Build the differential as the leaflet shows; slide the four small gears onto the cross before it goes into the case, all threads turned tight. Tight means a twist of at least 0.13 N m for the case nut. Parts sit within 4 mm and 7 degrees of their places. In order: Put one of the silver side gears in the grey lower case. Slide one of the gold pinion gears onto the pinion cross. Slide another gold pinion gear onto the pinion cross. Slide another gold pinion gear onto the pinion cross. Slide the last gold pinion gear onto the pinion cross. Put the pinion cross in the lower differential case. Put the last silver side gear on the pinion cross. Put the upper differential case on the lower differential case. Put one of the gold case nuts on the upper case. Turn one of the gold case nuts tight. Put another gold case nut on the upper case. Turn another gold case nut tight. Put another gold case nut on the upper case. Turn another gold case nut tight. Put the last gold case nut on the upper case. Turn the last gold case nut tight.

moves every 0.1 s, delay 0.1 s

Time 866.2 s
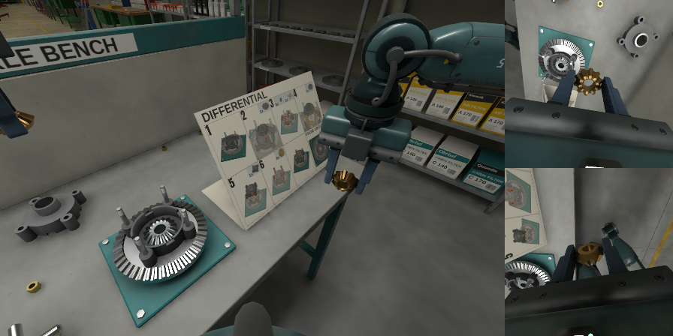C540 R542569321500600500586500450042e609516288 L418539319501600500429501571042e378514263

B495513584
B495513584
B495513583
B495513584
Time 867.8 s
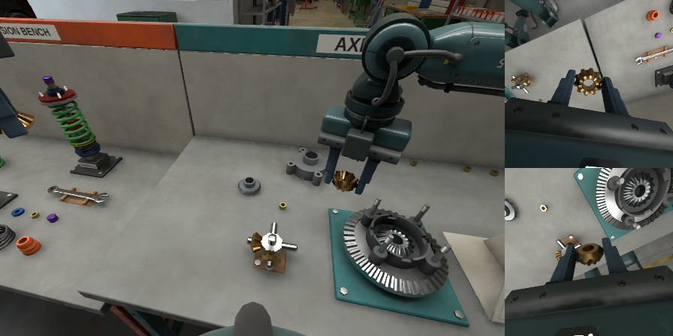C540 R542569321500600500586500450042e609516288 L418539319500600500429501571042e378514263

B498507546
B498506542
B498506536
B498505532
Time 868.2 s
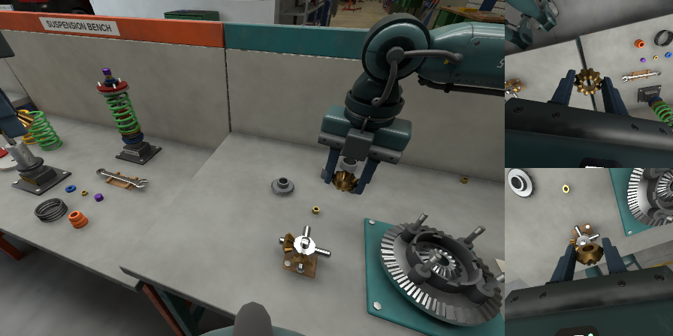C540 R542569320500600500586500450042e609516288 L418539319500600500429501571042e378514263

B499504526
B499503521
B499503515
B500502509
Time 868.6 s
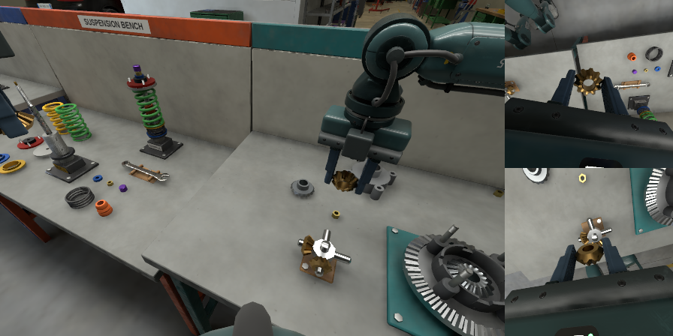C540 R542569321500600500586500450042e609516288 L418539319500600500429501571042e378514263

B500501504
hold
hold
hold
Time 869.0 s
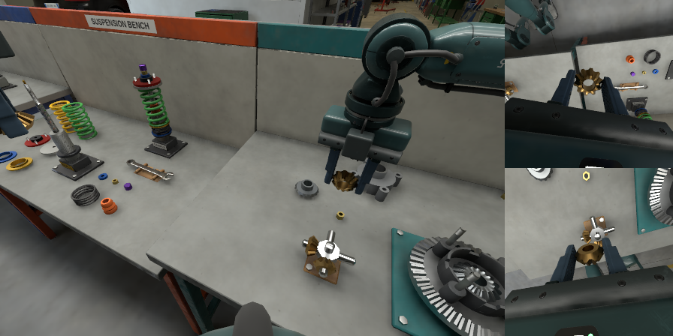C540 R542569321500600500586500450042e609516288 L418539319500600500429501571042e378514263

hold
R502508502500499500500 L506503500500506500500
R504518505500498500500 L513507501500514500500
R508532508500497500500 L524513502500525500500
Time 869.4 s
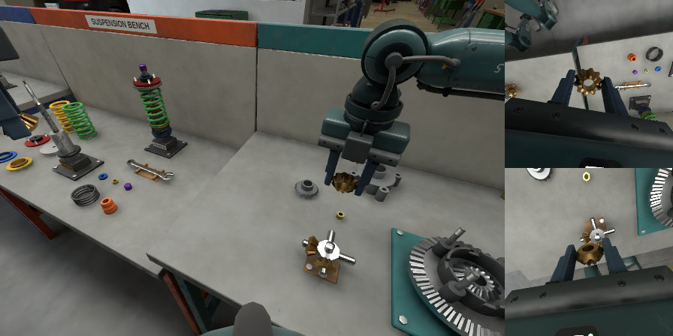C540 R543571321500600500587500451042e610517288 L420540319500600500434500575042e378514264

R511544511500496500500 L533518502500534500500
R511550512500496500500 L539522503500540500500
R510550512500496500500e502520503 L540523503500541499500e513498520
R507548508500497500500e500518503 L541523503500543499500e514498521
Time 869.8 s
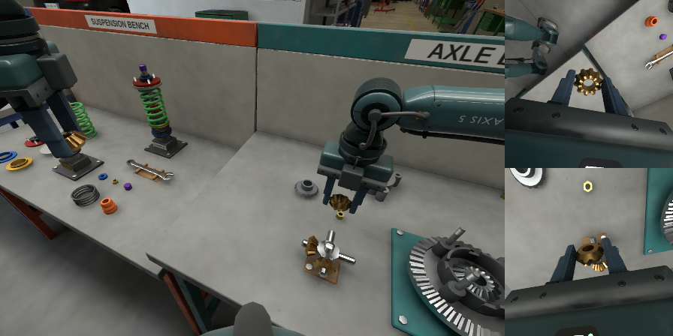C540 R547594327500600500590500456042e611528289 L437550321500600500490500600042e383514273

R504542504e499517504 L540522503500542500500e516501524
R502532502e499514503 L539522502500540500500e518501524
R500522500e499508502 L536520502500538499500
R499511499e498504502 L527514502500529499500
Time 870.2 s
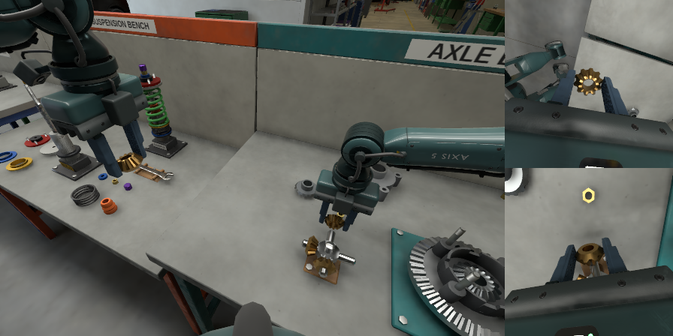C540 R548609328500600500590500457042e611534291 L454559322499600500550500586042e391514283

L517509501500518499500
R500499500 L507504500500508500500
hold
hold
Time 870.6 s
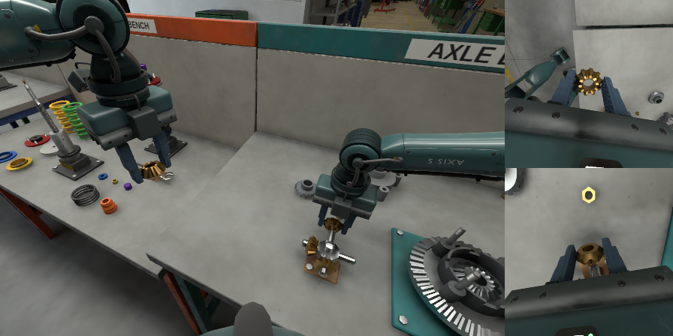C540 R548610328500600500590500457042e611534291 L459562322500600500564500577042e393515286

hold
R499498498500499500500
R498497495
R497498492500499501500
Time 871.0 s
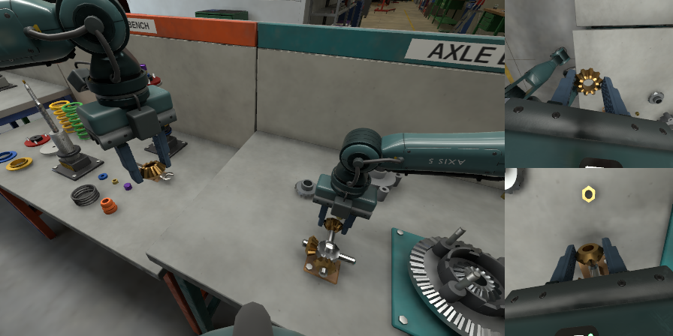C540 R548609327500600500591500458042e611534291 L459562322500600500564500577042e393515286

R496499490
R494500488
R493500486
R494500486
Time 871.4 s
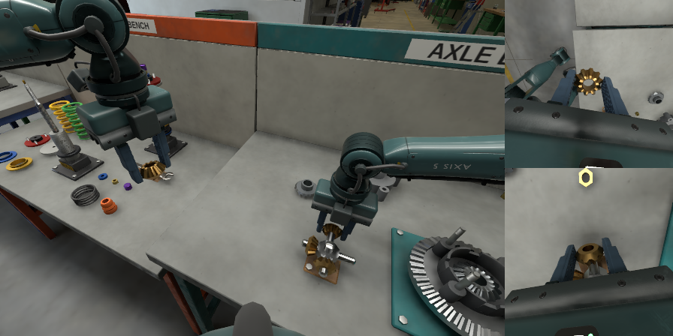C540 R546609322499600500591501459042e611534290 L459562322500600500564500577042e393515286

R495499488
R497499493
hold
hold
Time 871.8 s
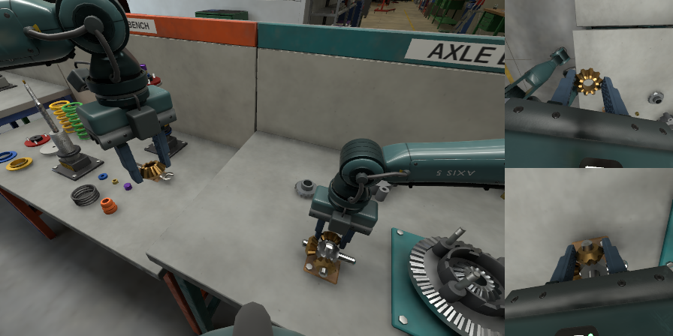C540 R544609318499600500591501459042e611534290 L459562322500600500564500577042e393515286

hold
R500500500500500500510
hold
hold
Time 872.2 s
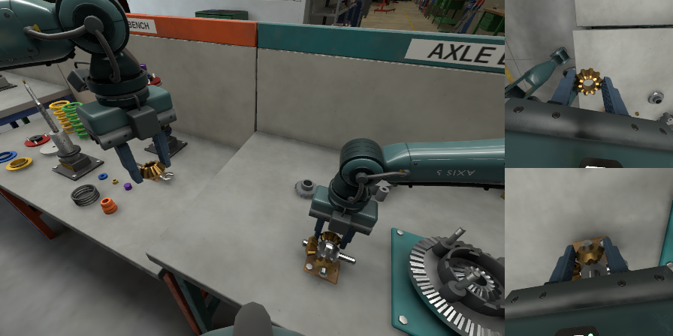C540 R544609318499600500591501459052e611534290 L459562322500600500564500577042e393515286

hold
hold
hold
hold
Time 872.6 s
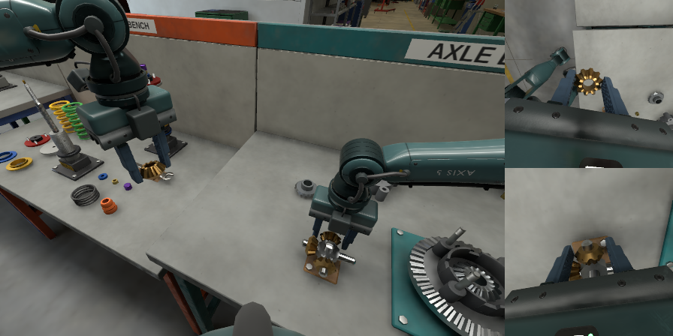C540 R544609318499600500591501459052e611534290 L459562322500600500564500577042e393515286

R500493500 L510500500505503497500
R500484500 L521501500510507493500
R500472500 L538501500517513488500
R498464500499502500500 L552501500523517482500
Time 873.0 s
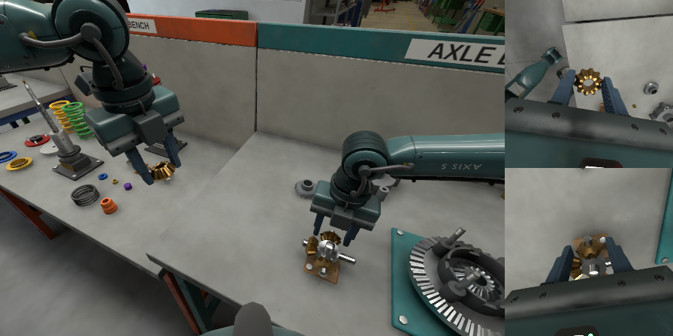C540 R544602318499600500591501459052e612532289 L468562322510598514571483568042e393516286

R493460499495508502500 L562500498526521477500
R486461499490514505510e494484502 L564499497525523475500e497515504
R477461500486523510500e492487504 L565498496522523473500
R470460500483530514500e495493503 L562499494519522474500
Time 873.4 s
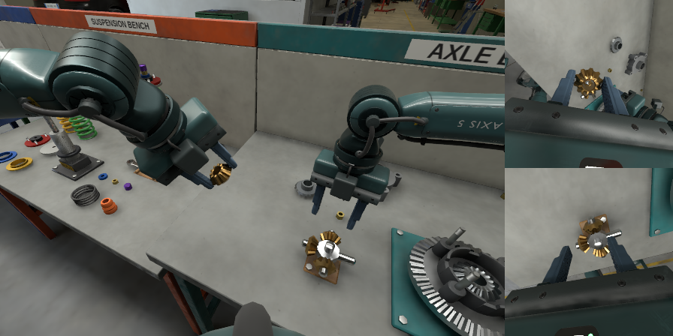C540 R538585318490599488580501440062e610525290 L496562321552577537572437529042e393523289

R467460501483532517500e498497501 L547505496512515482500
R466461503485533519500e503499497 L530511499505506492500
R467461504488532521500e507499493 L515508501
R470464505492529520500e511501490
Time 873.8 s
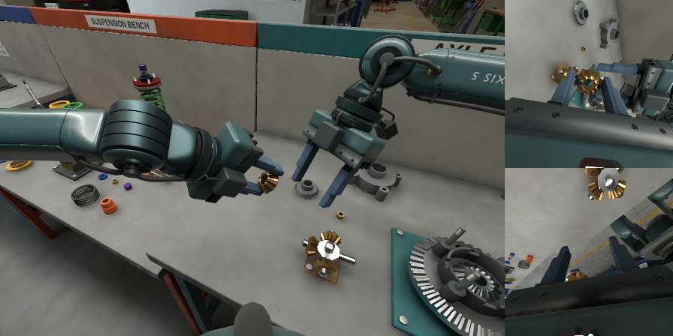C540 R523567319454586480541500409062e611524289 L511565320569563537563424512042e398530295

R477472504495522515500 L500500500500500500500
R486483502497514510500
R493492502499507505500
hold
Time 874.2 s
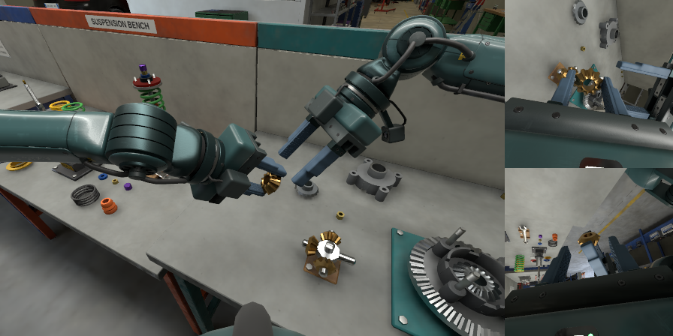C540 R516558321437577489517500402062e614524286 L511566320569563537563424512042e398530295

L499500500
hold
hold
hold
R497506499500499500500
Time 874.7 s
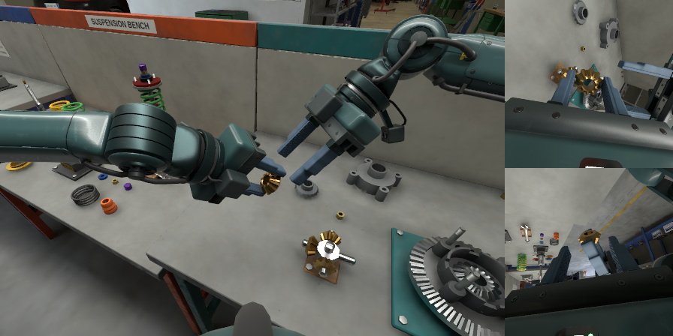C540 R516558321437577489517500402062e614524286 L510566320569563537563424512042e398530295

R493513499501499499500
R489518498
R486519498
R487517498
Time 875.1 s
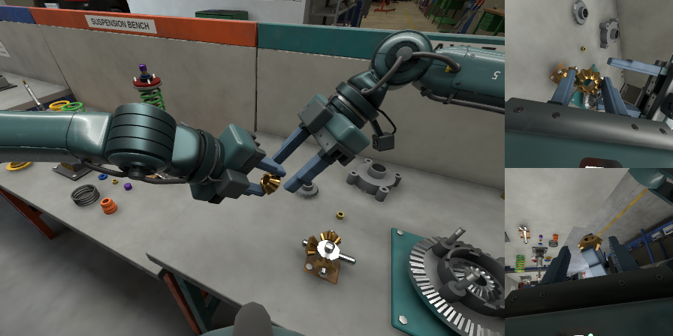C540 R513563320437577489518501402062e612526288 L510566320569563537563424512042e398530295

R489514498
R494508499
hold
R500500500
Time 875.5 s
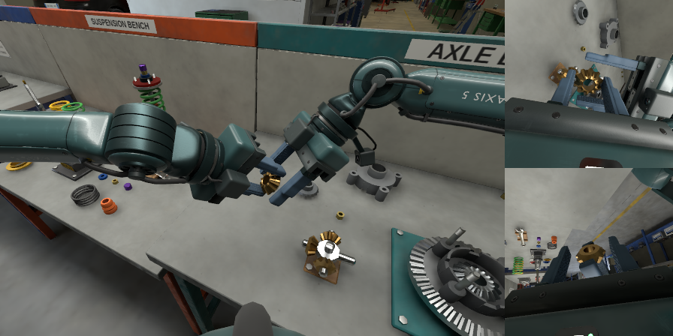C540 R509569319438577489518501402062e610527291 L510566320569563537563424512042e398530295

R500499500500500500460
R500499500500500500460
R500500500500500500460
R500500500500500500460
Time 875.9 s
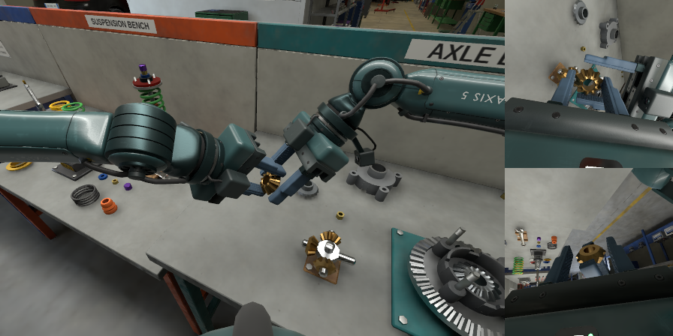C540 R509569319438577489518501402046e609527291 L510566320569563537563424512042e398530295

R500500500500500500460
R500500500500500500490
R500500500500500500490
R500500500500500500490
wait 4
L500500500500500500516
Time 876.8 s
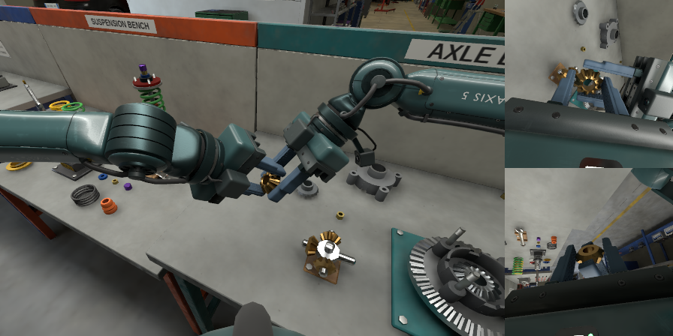C540 R509569319438577489519501402042e610527291 L510566320569563537563424512042e398530295

hold
L500500500
hold
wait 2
R510507501500501499500 L494495497
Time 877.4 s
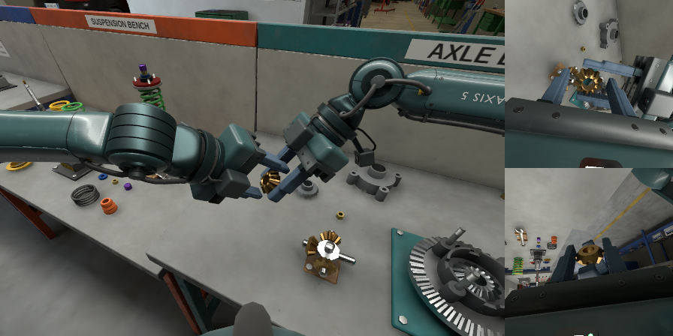C540 R509569319438577489519501402042e609527291 L511566320569563537563424512058e398530295

R522515501501503497500e513501488 L486490494
R536521493501509490500 L475490492497499505500
R546522485501516482500 L464496492493498513500
R551523481501520478500 L454513496486497524500
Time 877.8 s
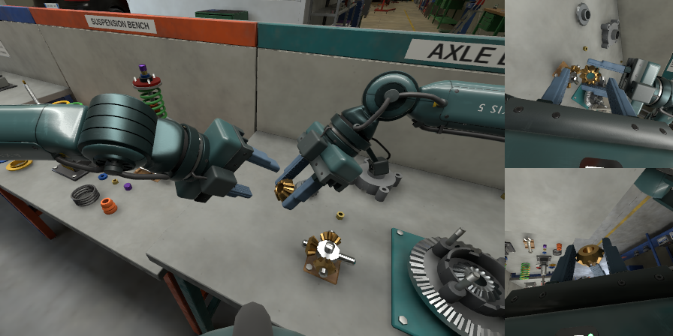C540 R518575318443582494512500401042e615527286 L504563318566565536566426514058e393528290

R554523479499521476500 L446529500480496533500
R554522479496521476500 L444535501478497536500
R553523478495520477500e509495484 L446532501478498535500
R548528479494519479500 L458523500483499528500
